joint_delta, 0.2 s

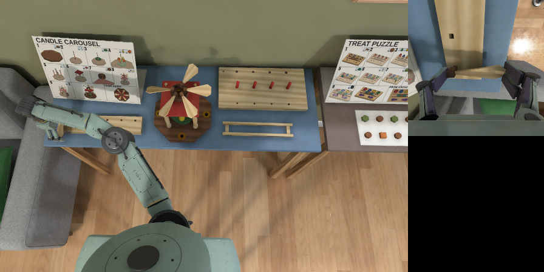R joints -28 100 -99 48 99 -89 -15, 662 538 47, 6 0 -100, -100 0 -6, 106. Torso joints 571. Base. Camera 215 -109 1236, 33 1 -94, 2 -100 0

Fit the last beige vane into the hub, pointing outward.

R512523496508520489499491 B500500500
